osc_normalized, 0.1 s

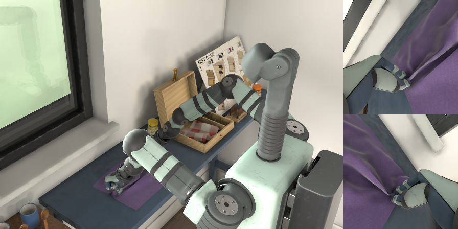R 623 -177 19, 2 1 -100, 99 10 2, 0, tips 12 28 105, 16 39 104, 6 38 53, -8 36 47. L 592 53 16, 0 0 -100, -100 -7 0, 0, tips 13 -30 105, 17 -41 105, 5 -38 53, -9 -36 47. Base. Camera -266 903 1119, 49 -69 -54, -80 -60 2

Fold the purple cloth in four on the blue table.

[-0.005, 0.002, 0.058, 0.000, 0.000, 0.000, 1.00, 0.000, 0.000, 0.000, 0.000, 0.000, 0.000, 0.000, 0.000, 0.000, 0.000, 0.000, 0.000, -0.005, 0.002, 0.045, 0.000, 0.000, 0.000, 1.00, 0.000, 0.000, 0.000, 0.000, 0.000, 0.000, 0.000, 0.000, 0.000, 0.000, 0.000, 0.000, 0.000, 0.000, 0.000]
